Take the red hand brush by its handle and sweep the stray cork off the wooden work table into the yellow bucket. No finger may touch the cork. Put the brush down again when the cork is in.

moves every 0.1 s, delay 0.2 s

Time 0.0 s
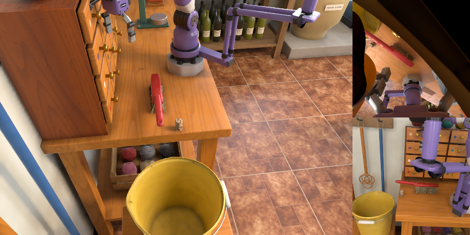C544 R466590429500600500421500562082

hold
R504504497500497500500
R510509493500491500500
R517516488500485500500
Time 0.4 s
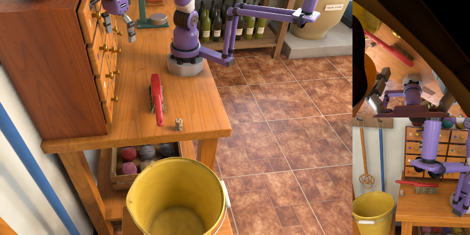C544 R466590429500600500420500560082

R522522484500480500500
R525527482500477500500
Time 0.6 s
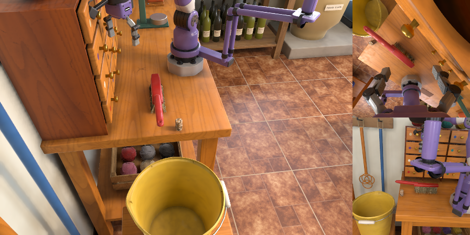C544 R470594426500600500414500551081

R526529482500476500500
R525530482499477500500
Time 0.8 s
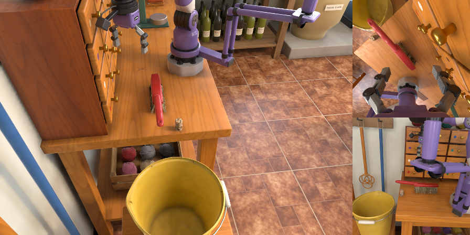C544 R477601421500600501405499530081

R524532483499478499500
R522536484500479499500
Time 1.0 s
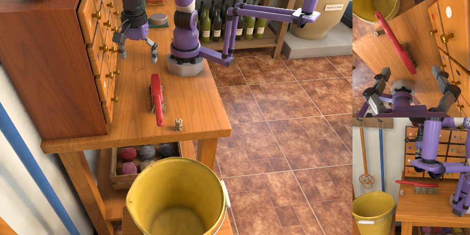C544 R483608417499600500401499513081

R520540485500481499500
R515537489499487499500
